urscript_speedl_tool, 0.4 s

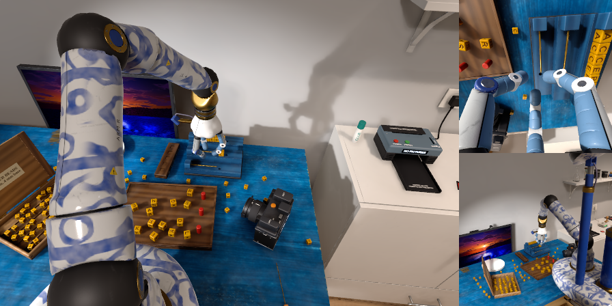R -50 607 665, 1 100 7, 62 -6 78, 25, tips 0 -20 147, 18 10 146, -18 10 147. Base. Camera 731, 2 68 73, 100 -3 0

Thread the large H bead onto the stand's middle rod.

speedl(in_tool([-0.022, -0.271, 0.006, -0.01, -0.12, 1.47]), a=5)
rq_move(209)
set_thumb([0.000, 0.000, 0.000])
set_index([0.000, 0.000, 0.000])
set_middle([0.000, 0.000, 0.000])
set_base([0.000, 0.000, 0.000])
